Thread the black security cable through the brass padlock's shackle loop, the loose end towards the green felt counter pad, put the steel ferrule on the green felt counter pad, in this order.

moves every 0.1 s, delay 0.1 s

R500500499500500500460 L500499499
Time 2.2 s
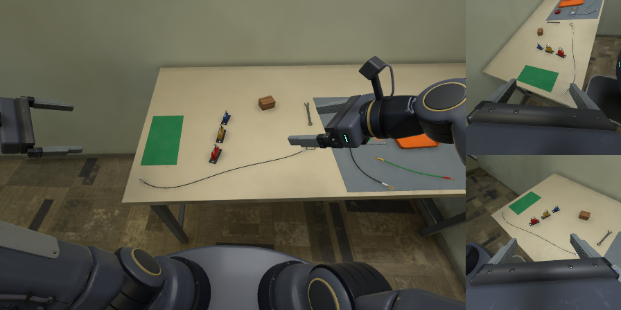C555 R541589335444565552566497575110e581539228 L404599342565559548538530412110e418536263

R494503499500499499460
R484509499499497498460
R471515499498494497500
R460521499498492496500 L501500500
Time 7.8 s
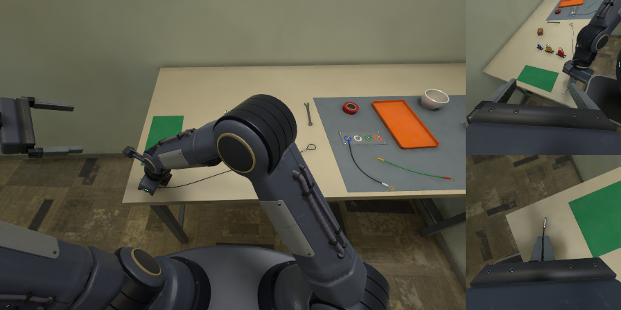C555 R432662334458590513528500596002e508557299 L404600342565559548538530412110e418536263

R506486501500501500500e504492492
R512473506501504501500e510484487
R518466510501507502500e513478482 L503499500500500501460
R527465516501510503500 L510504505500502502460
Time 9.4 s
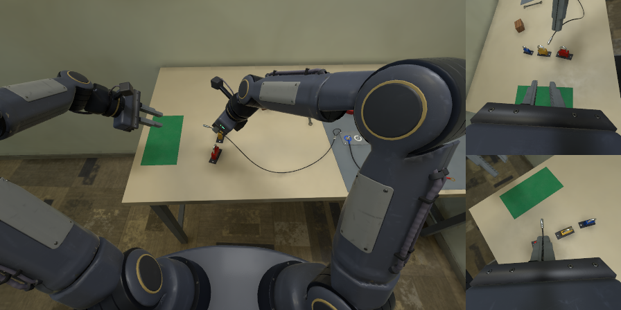C555 R492630371451584523542500591001e554542298 L449625374559575531501538407024e414543286

R540521522500481500500 L537521526502507507500
R537528521500481500500 L536522525502507507500
R532533520500481501500 L536525524501507507500
R520533517500484501500 L533530522501507507500
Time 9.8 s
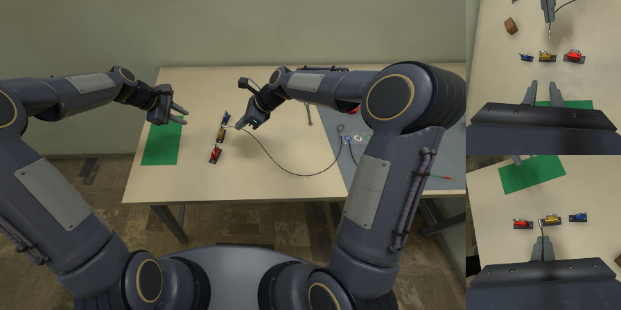C555 R507642380446584508515501599001e563554312 L464635385554580526486538409024e419550302

R509530513501487500500 L528533519501506507500
R497521508501492499500 L522530514501505506500
R491512504 L515524510501504504500
R492504500500499500500 L507513505501502502500
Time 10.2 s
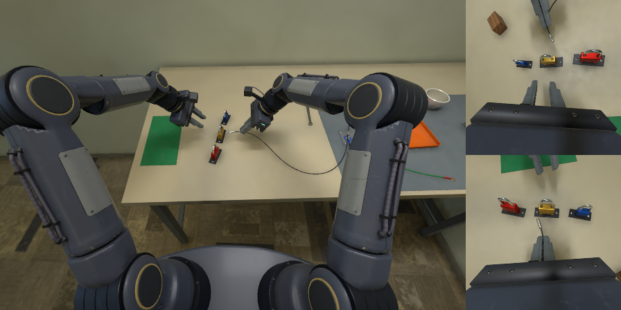C555 R508652384446584501502500600001e562563320 L474648392549585522476537410024e426557314

hold
L500499499500500500500
hold
hold
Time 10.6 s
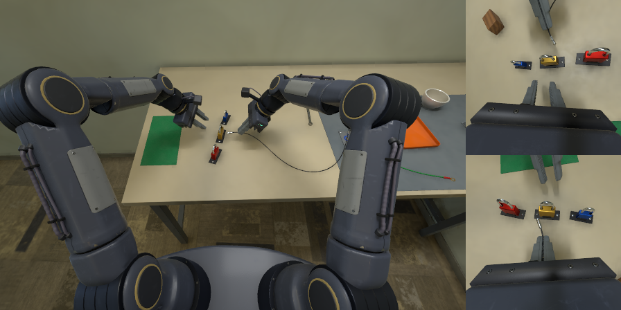C555 R507652384446584501502500600001e562563320 L475649392548585522475537411024e427558315

hold
hold
L500498498
R500500499
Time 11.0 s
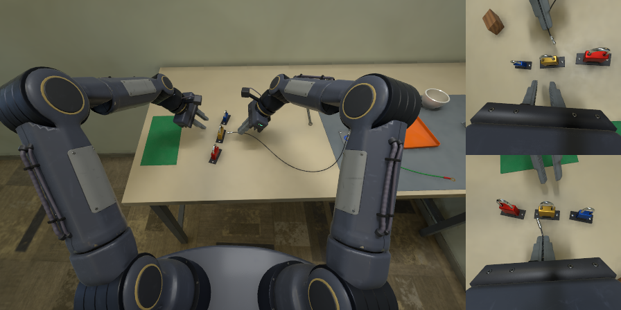C555 R507652384446584501502500600001e562563320 L475649392548585522475537411024e427557315

hold
hold
R500499499
hold
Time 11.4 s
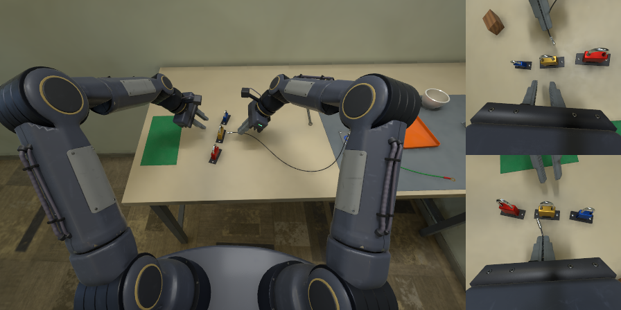C555 R507652384446584501502500600001e562563320 L475649392548585522475537411024e427557315

hold
hold
hold
R498499503 L503500497500496500500
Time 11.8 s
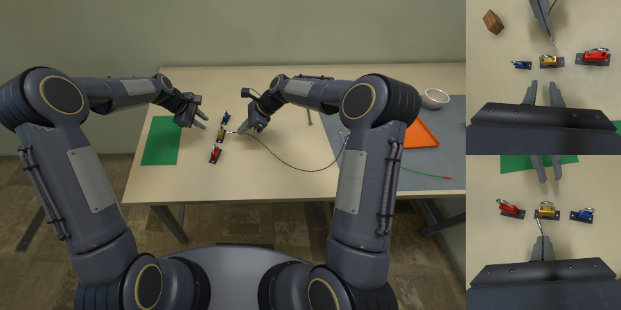C555 R507652384446584501502500600001e562563320 L475649392548585522475537411024e427557315

R495499508 L506501495500491500500
R492498511 L507502493501488500500
R491498511 L508502493501487500500
R488499507 L508502493500486500500
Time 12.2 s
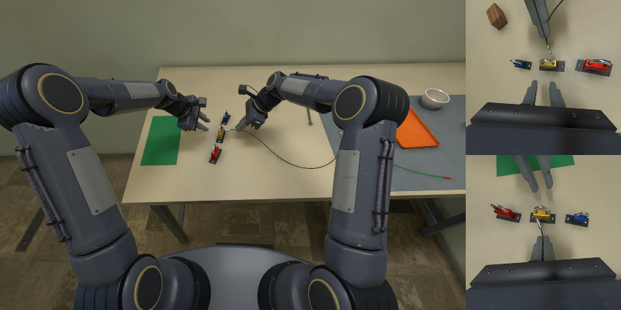C555 R504652389446584501502501600001e559566323 L477650390544585530490538408024e430554312

R485499503 L509502493500486500500
R484499499 L508502494500486500500
R484499497 L509502496500487500500
R486499497 L511502498500491500500
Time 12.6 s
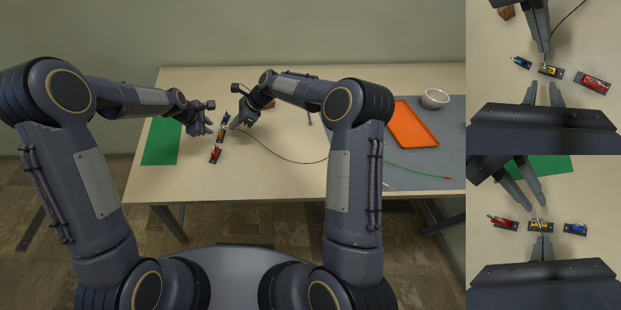C555 R497652389446584501502500600001e555567324 L481651388537584538509538408024e437550310

R488498498 L512501500
R493498498 L508500501
hold
hold
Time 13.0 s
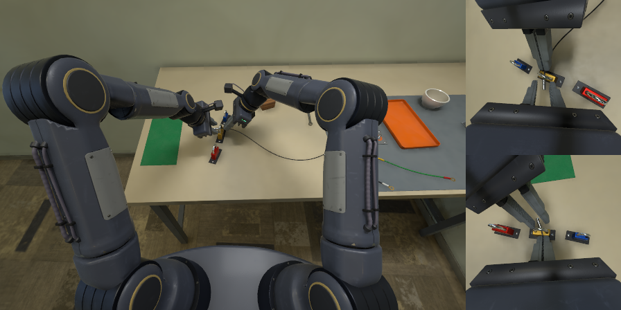C555 R494652389446584501502501600001e553567324 L484651388536585539512538408024e441549311

hold
hold
L500499499500500500476
hold
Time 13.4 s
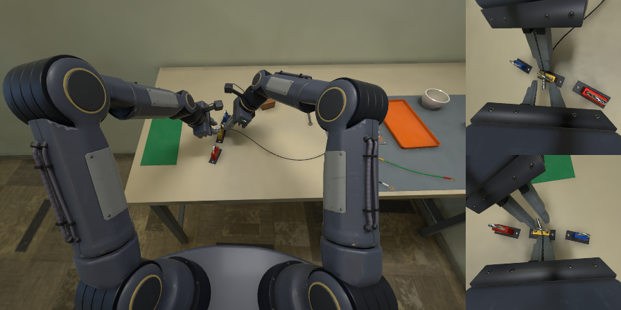C555 R494652389446584501502500600001e553567324 L484652388536585539512537408024e441549311

hold
hold
hold
hold
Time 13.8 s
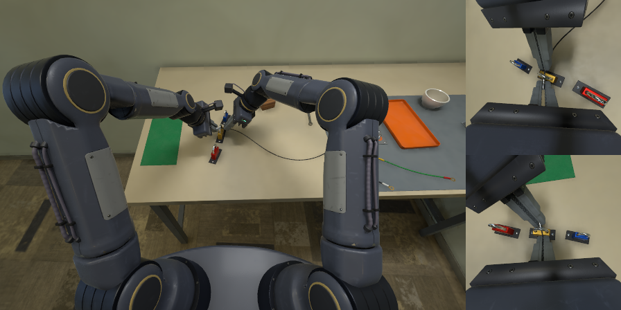C555 R494652389446584501502500600001e553567324 L484651388536585539512537408006e441549311

hold
hold
R500499499500500500512
hold
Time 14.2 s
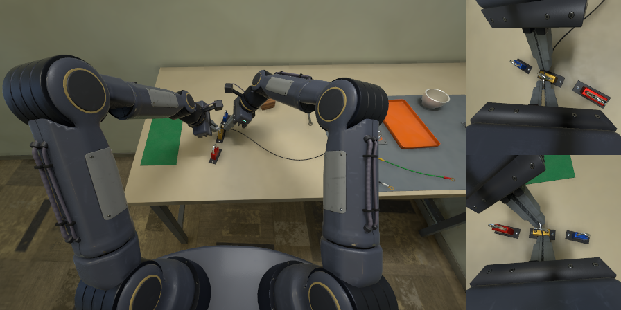C555 R494652389446584501502501600001e553567324 L484651388536585539512537408006e441549311

hold
hold
hold
hold
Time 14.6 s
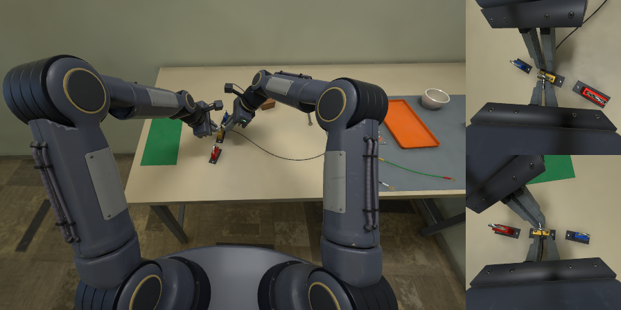C555 R494652389446584501502501600013e553567324 L484651388536585539512537408006e441549311

R503495499 L496500499500499500500
R508487497 L490500499499498500500
R514478493 L480499500498496499500
R518473487 L471499500496494497500
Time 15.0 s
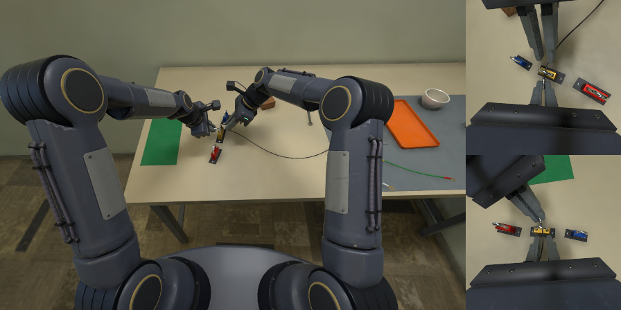C555 R497647388445584501502500600013e555564321 L480652388535585539515536408006e439549310

R521470482500500500531 L462500499493491496500
R522469479 L453501497491488495500
R519472481e518481480 L448502496490486495500
R515478484 L446503495490486495500e476505497
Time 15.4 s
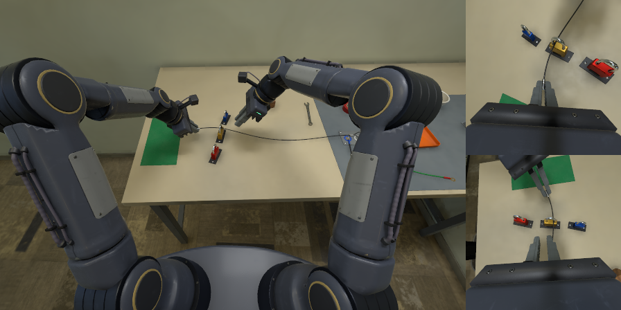C555 R506634380445584501502500600013e563554312 L461652388535587534533523408006e430550309

R511485489 L445504495490486495500e477507498
L447504494490487494500
L453508495491488495500
L462515496492489496500
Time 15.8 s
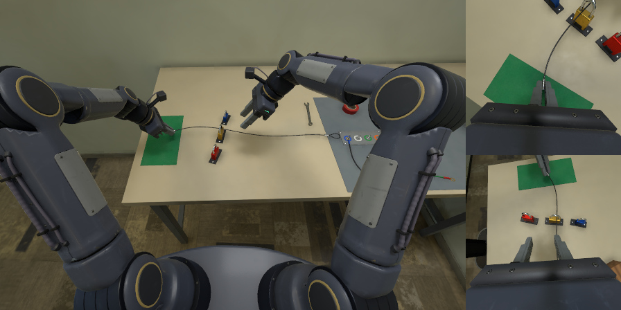C555 R509631378446584501502500600044e565551309 L438655386536589528552506415006e421553308

L476517497495493497500
R501499499 L487513498498497499500
L494508499
L499502499
